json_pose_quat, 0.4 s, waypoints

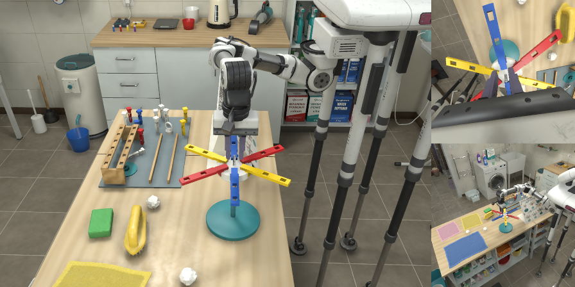R 579 437 1149, 0 0 -100, 100 -10 0, 23. Base. Camera 681 1243 1741, -5 -82 -57, -100 7 -1
{"arm": {"position": [0.579, 0.437, 1.149], "rotation": [0.001, 0.741, 0.671, 0.002], "gripper": 0.023}, "base": [0.000, 0.000, 0.000]}

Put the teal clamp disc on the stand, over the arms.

{"arm": {"position": [0.579, 0.437, 1.170]}}
